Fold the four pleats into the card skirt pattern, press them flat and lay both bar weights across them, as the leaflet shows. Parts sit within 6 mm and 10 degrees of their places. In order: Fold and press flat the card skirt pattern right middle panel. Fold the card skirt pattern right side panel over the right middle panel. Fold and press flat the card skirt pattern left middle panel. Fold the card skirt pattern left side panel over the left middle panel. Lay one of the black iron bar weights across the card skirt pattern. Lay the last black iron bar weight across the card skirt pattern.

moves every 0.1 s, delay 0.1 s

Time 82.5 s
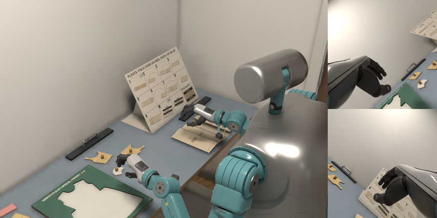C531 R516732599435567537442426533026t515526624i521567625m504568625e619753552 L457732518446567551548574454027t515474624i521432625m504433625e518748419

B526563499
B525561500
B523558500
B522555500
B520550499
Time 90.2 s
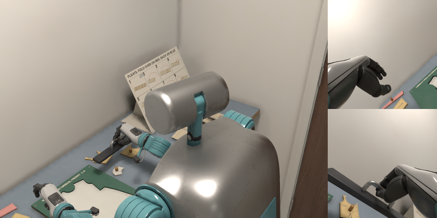C531 R454736572437564544456424548000t514537623i520545624m504542623e563752526 L401732485446567551548574454027t515474624i521432625m504433625e464748387

R530491475t506533484e527500480
R524493480500501500500i498480488e521499483
R516494488e513499489
R508496495e506500496
Re501500500
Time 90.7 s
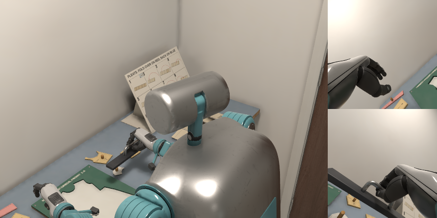C531 R466734562438564544456424548000t514537623i520544623m504542623e573751518 L401732485446567551548574454027t515474624i521432625m504433625e465748387

hold
hold
hold
B500499500
B498495500
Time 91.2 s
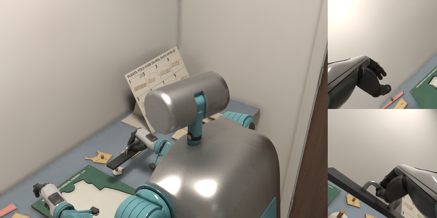C531 R466733562438564545457424548000t514537623i520544623m504542623e573751518 L401732485446567551548574454027t515474624i521432625m504433625e465748387

B495489500
B492481500
B489472500
B486464501
B484457501
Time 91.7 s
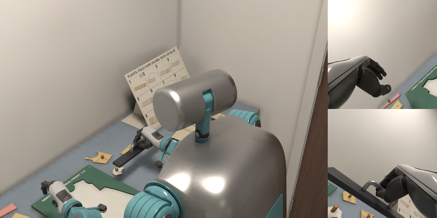C531 R475733567438564545457424548000t514537623i520544623m504542623e584751525 L410732490446567551548574454027t515474624i521432625m504433625e476748394

B481452500
R501498500500500499500 B479447500
B477443501
B476439501
B475437501
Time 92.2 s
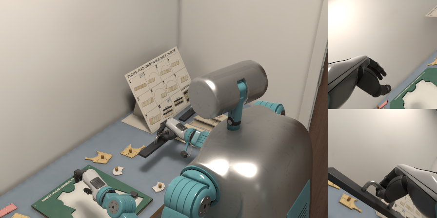C531 R501734583438564545456424548000t514537623i520544623m504542623e611751542 L436732506446567551548574454027t515474624i521432625m504433625e503748410

B475436500
B475436500
Rt507533485i498480488 B475436501
B476438501
B477441501
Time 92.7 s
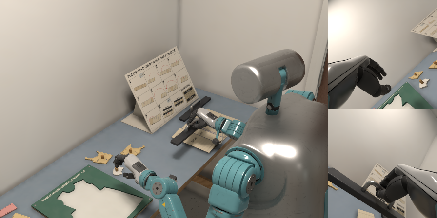C531 R532734603438564545456424548000t514536623i520544623m504542623e642751562 L468732526446567551549574454027t515474624i521432625m504433625e535748430

B479446500
B480451500
B483456500
B485462501
B488469501
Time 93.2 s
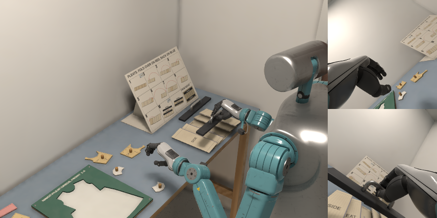C531 R558733619438564545456424548000t514536624i520544623m504542623e666751577 L493732541445567551549575454027t515474624i521432625m504433625e559748445

B491477500
B494486500
B497494500
hold
hold
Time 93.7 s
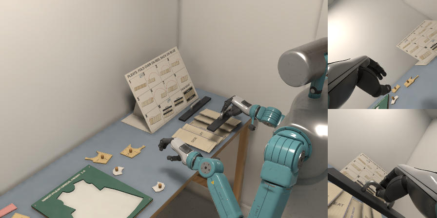C531 R566734624438564545456424548000t514536624i520544623m504542623e672751581 L502732546445567551549574454027t515474624i521432625m504433625e566748449

hold
hold
R492498505
R481499512
R468501520t508534484i497479487
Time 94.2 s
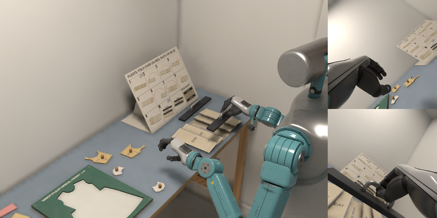C531 R563734625438564545456424548000t514536624i520544623m504542623e668752583 L501732546445567551549575454027t515474624i521432625m504433625e565748449

R459502526
R455502530e456496523
R455503529e457494520
R463512524e467493515
R472521517e480494511
